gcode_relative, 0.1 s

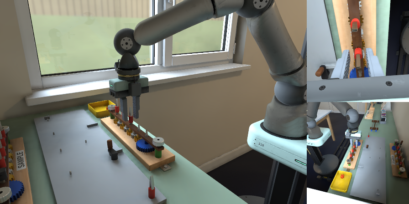R 587 -219 883, 0 0 -100, -100 -1 0, 28. Camera 863 333 1143, -52 -79 -33, -84 55 0

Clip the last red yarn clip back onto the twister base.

G91 G1 X1.2 Y1.7 Z13.2
